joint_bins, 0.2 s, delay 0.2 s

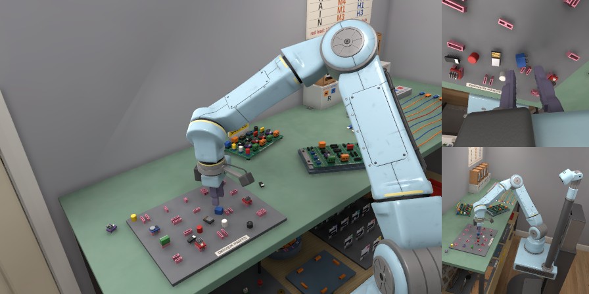R joints 31 39 65 113 -62 68 1, 494 114 60, 0 -1 -100, 59 -81 1, 26. Torso joints 437. Base. Camera -110 469 577, 75 -47 -47, -57 -82 -8

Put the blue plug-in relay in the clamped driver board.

125 132 123 131 125 122 134 92 128 128 128 128
